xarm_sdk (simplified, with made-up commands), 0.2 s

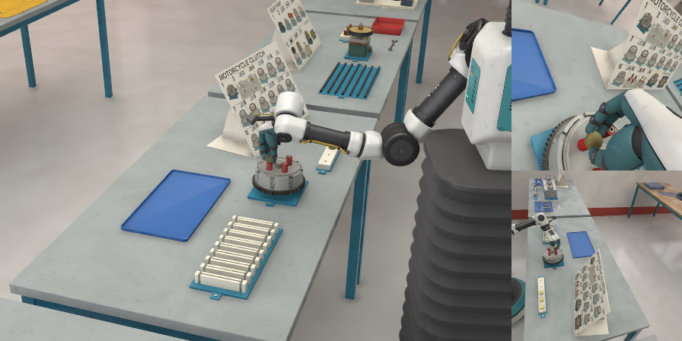R 548 -302 126, 1 0 -100, 40 -92 0, 14, tips 7 31 123, 24 58 125, 6 63 125, -10 41 57, -22 41 52. Base. Camera 482 1543 1054, 5 -88 -47, -100 -6 1
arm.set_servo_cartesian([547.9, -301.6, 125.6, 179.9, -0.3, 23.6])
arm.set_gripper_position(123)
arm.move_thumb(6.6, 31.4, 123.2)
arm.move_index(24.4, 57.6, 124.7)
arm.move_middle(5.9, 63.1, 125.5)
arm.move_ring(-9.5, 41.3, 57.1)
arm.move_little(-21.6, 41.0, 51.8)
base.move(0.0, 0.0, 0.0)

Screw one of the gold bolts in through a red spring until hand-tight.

arm.set_servo_cartesian([547.1, -302.7, 126.5, 180.1, 0.2, 9.1])
arm.set_gripper_position(1)
arm.move_thumb(23.1, 64.0, 109.5)
arm.move_index(21.4, 44.4, 118.4)
arm.move_middle(4.8, 44.6, 117.4)
arm.move_ring(-10.5, 42.2, 56.2)
arm.move_little(-21.6, 41.9, 50.9)
base.move(-0.2, -0.1, 0.0)
